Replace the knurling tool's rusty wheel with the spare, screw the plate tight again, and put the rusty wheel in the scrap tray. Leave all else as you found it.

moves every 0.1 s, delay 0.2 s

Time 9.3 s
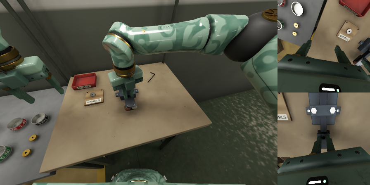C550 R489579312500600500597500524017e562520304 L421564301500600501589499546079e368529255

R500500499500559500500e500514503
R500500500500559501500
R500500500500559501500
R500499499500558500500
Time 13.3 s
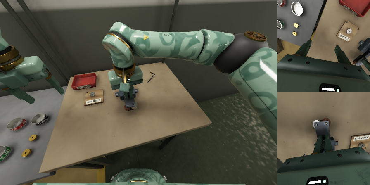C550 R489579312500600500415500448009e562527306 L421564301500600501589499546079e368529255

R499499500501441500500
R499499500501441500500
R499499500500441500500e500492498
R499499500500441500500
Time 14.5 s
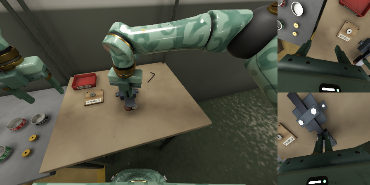C550 R489579312500600501600500509009e561515303 L421564301500600501589499546079e368529255

R501498498500445499500
R501498499500466499500
hold
hold
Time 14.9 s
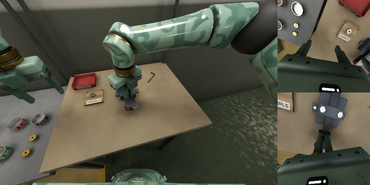C550 R489579312500600501568500574009e561513302 L421564301500600501589499546079e368529254

R501498499500500500500
hold
R501499499
hold
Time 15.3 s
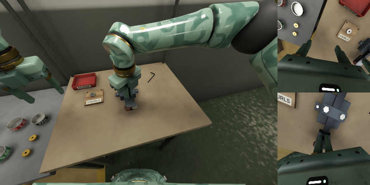C550 R489579312500600501566500575009e561513302 L421564301500600501589499546079e368529255

hold
hold
R500499499500500500500
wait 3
R501499499500500500510
R501499499500500500508
hold
R500500500500516500500
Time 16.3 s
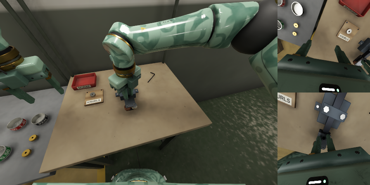C550 R489579312499600501566500575016e561513302 L421564301500600501589499546079e368529255

R500499499500540500500
R500499499500555500500
R501499499500559500500
R501500499500559500500
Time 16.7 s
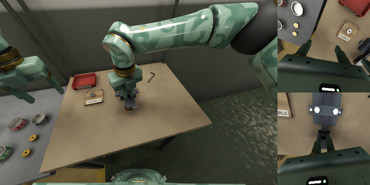C550 R489579312500600501594500533017e561514303 L421564301500600501589499546079e368529255

R500500500500558500500
R500499500500558500500
R500499500500559500500
R500500500501559500500
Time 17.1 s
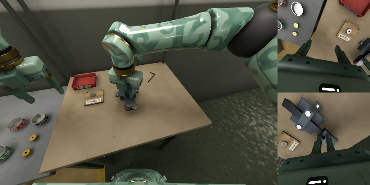C550 R489579312501600500585499447017e561516303 L421564301500600501589499546079e368529255

R500500499501558500500e501511503
R500499499501558501500
R500500500500559501500
R500500500500559500500
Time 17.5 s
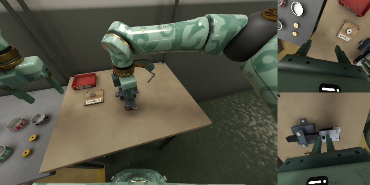C550 R489578312500600500513500401017e562520304 L421564301500600501589499546079e368529255

R500500499500558500500
R500499499501558500500
R500500499501558500500
R500500500500559500500
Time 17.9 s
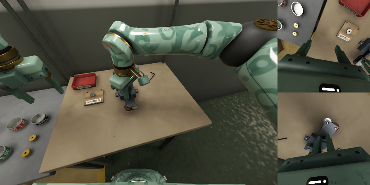C550 R489578312500600500431500428017e562523305 L421564301500600501589499546079e368529255

R500500500500559500500
R500500500500558500500e499515502
R500499499501558500500
R501500499501558500500
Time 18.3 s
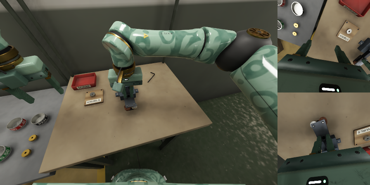C550 R489578312500600500400500509017e562528306 L421564301500600501589499546079e368529255

R500500499500558500500
R500500500500559500500
R500500500500559500500
R500500499500559500500
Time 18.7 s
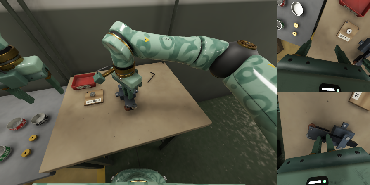C550 R489578312500600500444500583017e561534306 L421564301500600501589499546079e368529255

R500499499501558500500
R500499499501543500500e497513499
R500500499500519500483
hold
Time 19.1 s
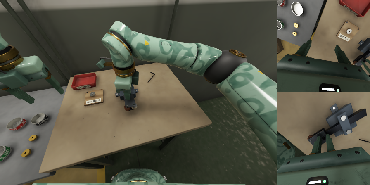C550 R489579312500600501521499598017e560540306 L421564301500600501589499546079e368529255

hold
hold
hold
R501500500500484500500
R501500500500460500500
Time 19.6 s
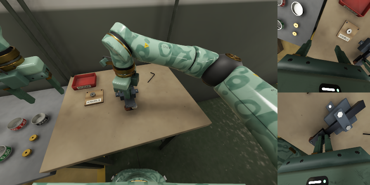C550 R489579313500600501525499597009e560541306 L421564301500600501589499546079e368529255

R501500500500446500500
R501500500500442499500
R501500500500441499500
R501499500500440500500
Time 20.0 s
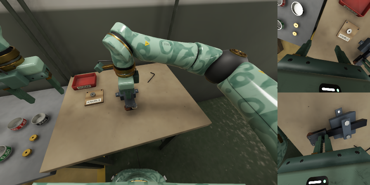C550 R489579312499600500465500594009e561535306 L421564301500600501589499546079e368529255

R501499500500441500500e502488499
R500499500500441500500
R500499500500441500500
R500499500501442500500
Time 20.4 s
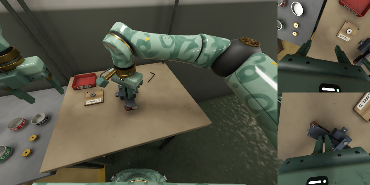C550 R489579312499600500405500531009e562530306 L421564301500600501589499546079e368529255

R500499500501442500500
R500499500500441500500
R500499500500441500500e499492499
R500499500500441500500
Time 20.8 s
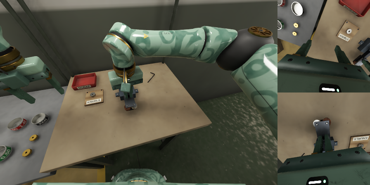C550 R489579312500600500416500445009e562524305 L421564301500600501589499546079e368529255

R500499500500442500500
R500499500500442500500
R500499500500441500500
R499499499500441500500
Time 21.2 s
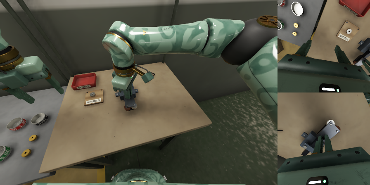C550 R489579312500600500490500401009e562519304 L421564301500600501589499546079e368529255

R499499499500441500500
R500499499500442500500
R500499499500442500500e501497499
R500499499500442500500
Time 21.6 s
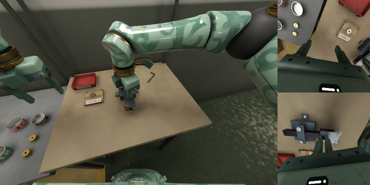C550 R489579312500600500571500430009e561516303 L421564301500600501589499546079e368529255

R500499499500441500500
R500499498500441499500
R500499498500442499500
R500499498499442500500
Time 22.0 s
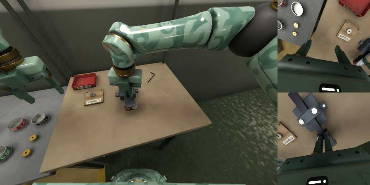C550 R489579312500600501599500511009e561514303 L421564301500600501589499546079e368529255

R500499498499457500500
R501499498500480499500
hold
hold
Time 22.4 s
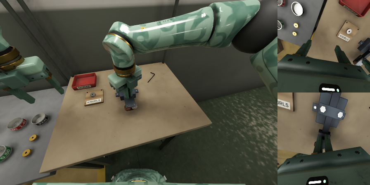C550 R489579312500600501568500574009e560512302 L421564301500600501589499546079e368529255

R501499499500501500510
R501499499500501500508
hold
R500499499
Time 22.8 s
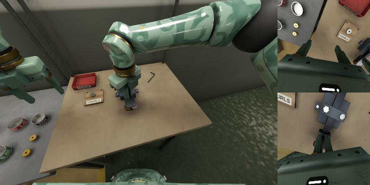C550 R489579312500600501567500575019e561512302 L421564301500600501589499546079e368529255

hold
R500499499500515500500
R501499500500539500500
R501500500500554500500
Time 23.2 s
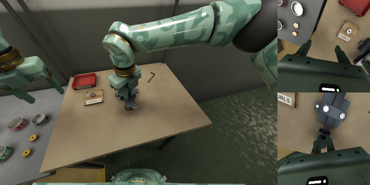C550 R489579312500600501573499568017e561512302 L421564301500600501589499546079e368529255

R500500500500558500500e501509503
R500500500500559500500
R500500500501559501500
R500499500501559501500
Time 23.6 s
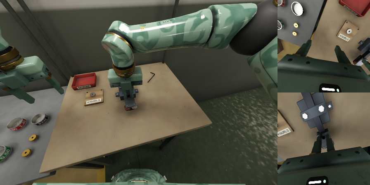C550 R489578312501600500599499490017e561515303 L421564301500600501589499546079e368529255

R500499499500559500500
R500500499500558500500
R500500500500558500500
R501500500500559500500
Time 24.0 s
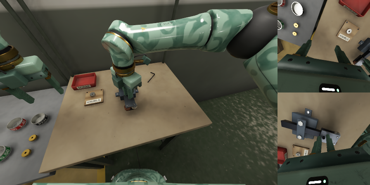C550 R489578312501600500554500416017e561517303 L421564301500600501589499546079e368529255

R500500499501559500500
R500500499501558500500
R500499499500558500500e503511502
R500499500500559501500
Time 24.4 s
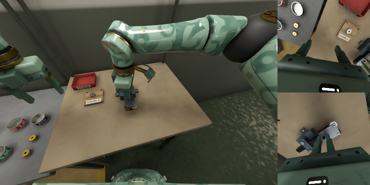C550 R489578312501600500469500405017e561520304 L421564301500600501589499546079e368529255

R500500500501559500500
R500500499501558500500
R499500499500558500500
R500500500500558500500
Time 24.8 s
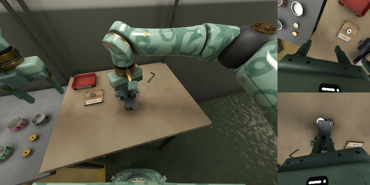C550 R489578312500600500406500465017e562525305 L421564301500600501589499546079e368529255

R500500500500558500500e499514502
R500500499500559500500
R500500499500559500500
R500499499501558500500
